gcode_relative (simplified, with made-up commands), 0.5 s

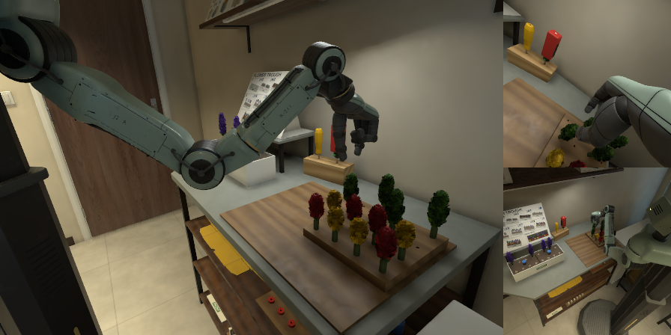R 349 -632 215, 0 -1 -100, 73 -68 1, 22, tips 19 28 149, 20 85 150, 8 53 90, -13 48 80. Base. Camera -368 -574 446, 89 27 -35, 27 -96 -8

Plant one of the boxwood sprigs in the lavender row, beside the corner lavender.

G91 G1 X-5.0 Y-5.4 Z-28.5 A1.0 B0.1 C0.0 S32.4
M100 (thumb) 0.0 -2.5 0.0
M100 (index) -0.2 2.2 0.0
